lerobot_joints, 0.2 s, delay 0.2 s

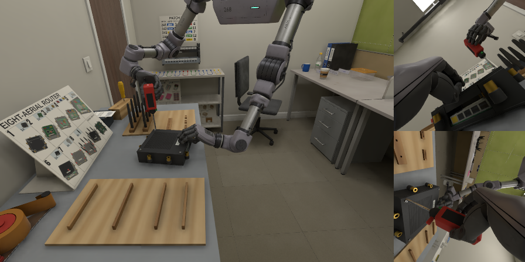R joints -5 41 105 105 -79 -153, 412 -254 1080, 65 61 -46, -71 70 -7, 36, tips 14 13 124, 22 65 125, 5 64 125, -12 63 122, -31 61 109. L joints 19 -7 22 125 -74 -151, 438 -82 930, 53 -76 -38, -22 31 -93, 0, tips 16 -51 114, 21 -58 127, 5 -50 125, -11 -51 122, -29 -52 109. Torso joints 676. Base. Camera 1012 408 1366, -72 -51 -47, -57 82 -3
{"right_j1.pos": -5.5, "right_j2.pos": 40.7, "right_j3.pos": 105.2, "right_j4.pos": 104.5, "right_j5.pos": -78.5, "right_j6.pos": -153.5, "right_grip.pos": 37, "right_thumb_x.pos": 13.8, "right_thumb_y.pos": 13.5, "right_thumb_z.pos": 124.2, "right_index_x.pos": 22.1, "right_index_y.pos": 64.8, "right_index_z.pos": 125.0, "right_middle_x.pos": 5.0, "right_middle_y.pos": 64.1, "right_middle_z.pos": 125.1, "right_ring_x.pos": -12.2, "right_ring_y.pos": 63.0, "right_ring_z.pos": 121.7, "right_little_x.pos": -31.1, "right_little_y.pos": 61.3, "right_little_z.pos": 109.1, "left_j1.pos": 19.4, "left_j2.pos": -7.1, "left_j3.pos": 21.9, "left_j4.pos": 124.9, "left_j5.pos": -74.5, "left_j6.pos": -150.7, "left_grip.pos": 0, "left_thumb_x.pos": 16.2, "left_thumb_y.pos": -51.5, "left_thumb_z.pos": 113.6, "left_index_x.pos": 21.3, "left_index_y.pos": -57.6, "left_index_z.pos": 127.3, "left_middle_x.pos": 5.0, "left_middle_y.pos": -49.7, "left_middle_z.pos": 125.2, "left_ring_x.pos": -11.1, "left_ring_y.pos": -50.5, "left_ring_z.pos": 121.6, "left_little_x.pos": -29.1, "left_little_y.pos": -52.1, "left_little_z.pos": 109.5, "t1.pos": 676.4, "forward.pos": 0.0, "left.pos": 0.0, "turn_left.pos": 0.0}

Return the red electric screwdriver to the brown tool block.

{"right_j1.pos": -5.6, "right_j2.pos": 40.8, "right_j3.pos": 105.2, "right_j4.pos": 104.4, "right_j5.pos": -78.3, "right_j6.pos": -153.7, "right_grip.pos": 22, "right_thumb_x.pos": 16.9, "right_thumb_y.pos": 53.5, "right_thumb_z.pos": 112.2, "right_index_x.pos": 20.1, "right_index_y.pos": 45.5, "right_index_z.pos": 117.6, "right_middle_x.pos": 5.0, "right_middle_y.pos": 53.3, "right_middle_z.pos": 121.3, "right_ring_x.pos": -12.3, "right_ring_y.pos": 57.9, "right_ring_z.pos": 119.9, "right_little_x.pos": -30.1, "right_little_y.pos": 60.5, "right_little_z.pos": 109.0, "left_j1.pos": 17.6, "left_j2.pos": -7.0, "left_j3.pos": 24.9, "left_j4.pos": 124.6, "left_j5.pos": -74.2, "left_j6.pos": -149.6, "left_grip.pos": 0, "left_thumb_x.pos": 13.3, "left_thumb_y.pos": -37.2, "left_thumb_z.pos": 119.5, "left_index_x.pos": 21.3, "left_index_y.pos": -55.1, "left_index_z.pos": 126.4, "left_middle_x.pos": 5.0, "left_middle_y.pos": -49.6, "left_middle_z.pos": 124.2, "left_ring_x.pos": -11.6, "left_ring_y.pos": -51.2, "left_ring_z.pos": 121.6, "left_little_x.pos": -29.1, "left_little_y.pos": -51.9, "left_little_z.pos": 109.5, "t1.pos": 675.5, "forward.pos": 0.0, "left.pos": 0.0, "turn_left.pos": 0.0}
